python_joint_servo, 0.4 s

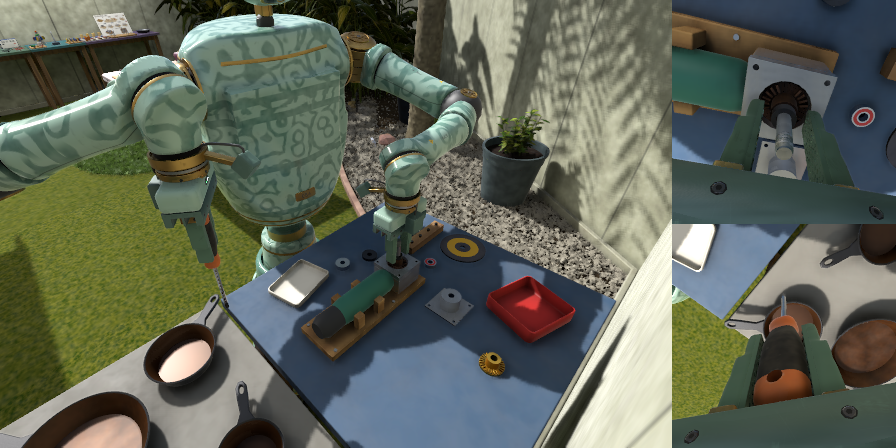R joints 91 65 -69 120 146 -135 -136, 399 -308 271, -1 -3 -100, 88 -47 1, 30. L joints 79 20 -87 98 108 -109 118, 442 48 94, 0 0 -100, -11 99 0, 33. Torso joints 345. Base. Camera 839 -375 585, -67 45 -58, 59 81 -5
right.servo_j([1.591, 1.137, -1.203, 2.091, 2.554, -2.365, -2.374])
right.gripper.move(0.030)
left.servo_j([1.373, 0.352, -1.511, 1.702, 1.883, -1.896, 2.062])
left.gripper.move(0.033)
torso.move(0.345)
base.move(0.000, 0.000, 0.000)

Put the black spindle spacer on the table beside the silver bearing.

right.gripper.move(0.000)
left.servo_j([1.376, 0.352, -1.511, 1.703, 1.886, -1.897, 2.063])
left.gripper.move(0.000)
